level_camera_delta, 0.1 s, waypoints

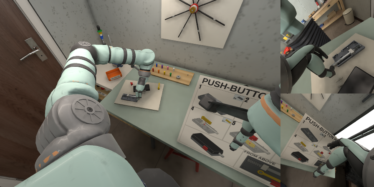R 194 271 112, 0 100 0, 77 0 63, 81, tips 13 -10 103, 18 89 104, 3 90 105. L -64 522 442, -12 99 3, 24 0 97, 19, tips 14 -18 97, 13 -64 100, 5 -36 62. Camera 565, -9 75 65, 99 11 0

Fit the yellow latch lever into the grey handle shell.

R500500500500500500500 L501500501500500499540t500528506i501475504m500500500
